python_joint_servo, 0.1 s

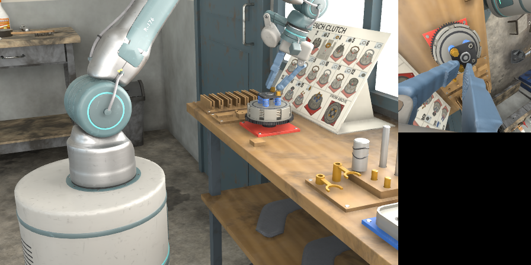R joints 1 32 85 16 81 -49, 566 61 115, -28 27 -92, -63 67 39, 13. Torso joints 84. Base. Camera -291 -1059 437, 46 83 -31, 87 -49 -3
arm.servo_j([0.012, 0.555, 1.475, 0.278, 1.410, -0.853])
arm.gripper.move(0.013)
torso.move(0.084)
base.move(0.000, 0.000, 0.000)

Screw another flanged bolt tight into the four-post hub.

arm.servo_j([-0.023, 0.483, 1.542, 0.196, 1.293, -0.804])
